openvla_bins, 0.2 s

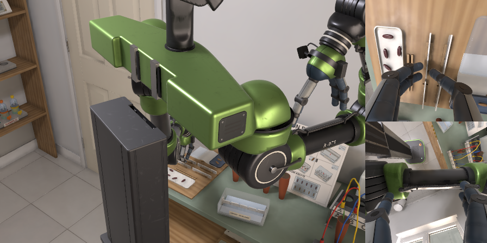R 298 -23 936, 0 85 53, 85 -28 45, 126, tips 0 -75 146, 12 74 147, -12 74 147. L 12 174 2001, -5 88 48, 61 -35 71, 12, tips 0 15 145, 12 -14 147, -12 -14 147. Base. Camera 2128, 0 -84 -54

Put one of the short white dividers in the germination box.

128 128 128 128 128 128 255 128 128 128 128 128 128 128 128 128 129 139 133 128 128 127 24 128 128 128 128 128 128 128 128 128 128 128 128
